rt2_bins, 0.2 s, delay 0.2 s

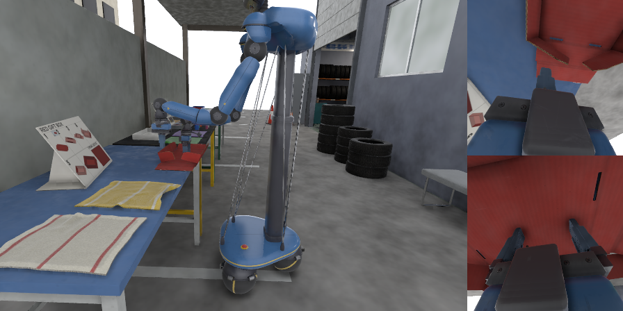R 472 -75 815, 0 0 -100, -1 -100 0, 94. L 567 148 916, 0 0 -100, -100 9 0, 0. Base. Camera 196 1505 1232, -2 -97 -26, -100 1 3

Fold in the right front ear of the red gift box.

0 124 128 128 128 128 130 0 128 128 128 128 128 128 255 128 128 128
